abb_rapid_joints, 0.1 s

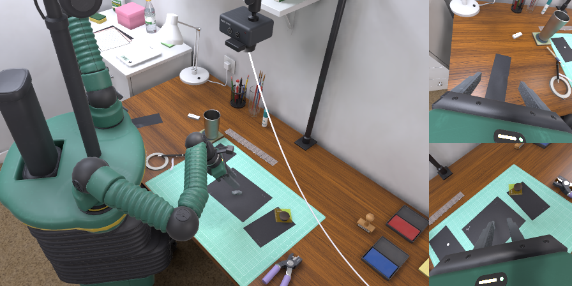R joints 42 96 90 126 53 -88 81, 526 -69 138, 54 2 -84, 4 -100 0, 36. L joints 110 26 -8 143 65 44 14, 91 464 134, 59 13 -80, 23 -97 1, 99. Torso joints 626. Base. Camera 301 -982 1223, 11 72 -69, 99 -14 2
T_ROB_R: MoveAbsJ [42.1,95.8,89.8,125.7,52.6,-88.0,80.7], vmax, fine, tool0;
T_ROB_R: g_MoveTo 35.9;
T_ROB_L: MoveAbsJ [110.2,26.2,-8.3,143.1,65.0,44.4,14.4], vmax, fine, tool0;
T_ROB_L: g_MoveTo 99.3;
Set_torso [626.5];
Set_base [0.0,0.0,0.0];

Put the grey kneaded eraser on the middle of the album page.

Stop;
